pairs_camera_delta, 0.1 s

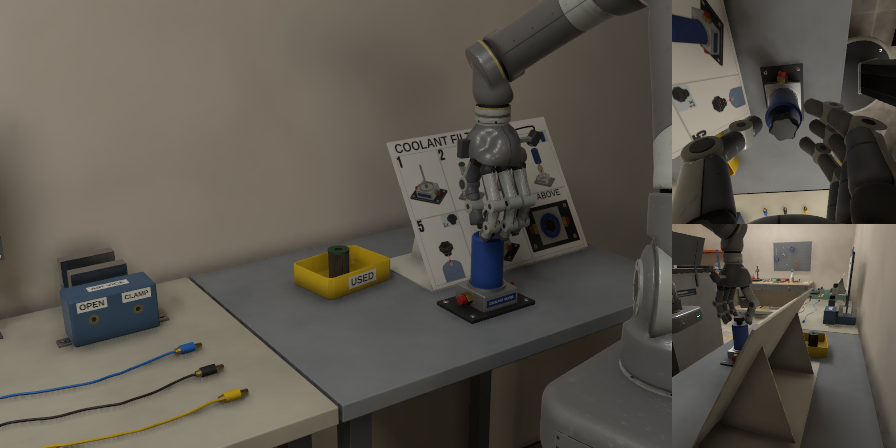R 270 -7 1407, 3 95 32, 39 28 -88, 65, tips 0 -42 176, 30 34 178, 0 46 179, -30 35 178. Camera 607, -3 -95 -31

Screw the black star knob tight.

position x=+0 y=-1 z=+0 rotation rx=+0.0 ry=-0.5 rz=-0.2 grip=+19 thumb thumb_x=+0 thumb_y=-11 thumb_z=-1 index index_x=+0 index_y=+15 index_z=+0 middle middle_x=+0 middle_y=+7 middle_z=-1 ring ring_x=+0 ring_y=+15 ring_z=+0
